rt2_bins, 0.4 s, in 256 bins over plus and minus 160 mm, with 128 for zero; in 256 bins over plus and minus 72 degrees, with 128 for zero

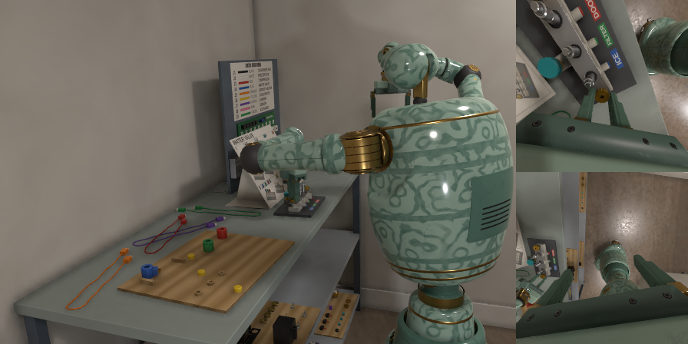R 408 -237 332, 0 0 -100, -57 -82 0, 110. L 513 140 66, 0 -1 -100, -100 9 0, 25. Base. Camera -746 1047 537, 83 -50 -23, -53 -85 -6

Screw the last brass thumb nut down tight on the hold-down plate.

0 128 128 128 128 128 128 0 128 128 128 128 128 168 163 128 128 128
